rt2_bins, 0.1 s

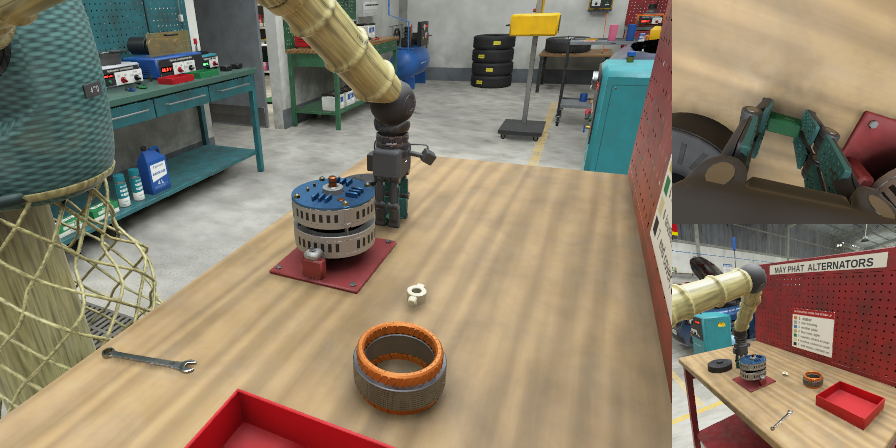R 822 -43 20, 0 -1 -100, -36 -93 1, 39. Camera 802 -954 424, -10 90 -42, 100 9 -4

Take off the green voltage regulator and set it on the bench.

0 128 128 128 128 128 128 138
